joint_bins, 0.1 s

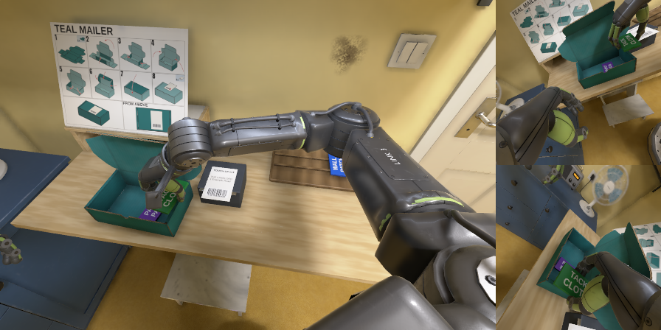R joints 80 29 -83 111 55 -69 36, 468 -3 979, 9 -9 -99, 69 73 -1, 47, tips 14 16 124, 23 78 125, 6 77 125, -10 43 56, -22 42 51. L joints 117 85 -121 120 93 -47 11, 413 301 996, -8 -16 -98, -91 42 0, 30, tips 14 -25 124, 24 -69 126, 6 -69 125, -10 -40 66, -22 -39 59. Torso joints 442. Base. Head -26 46. Camera 95 -33 1413, 63 -30 -72, -43 -90 0

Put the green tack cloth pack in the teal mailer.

124 117 126 111 124 134 124 84 128 128 128 128 128 128 128 128 128 128 128 128 128 128 128 128 128 128 128 128 128 128 79 128 128 128 128 128 128 128 128 128 128 128 128 128 128 128 128 128 128 128 128 128
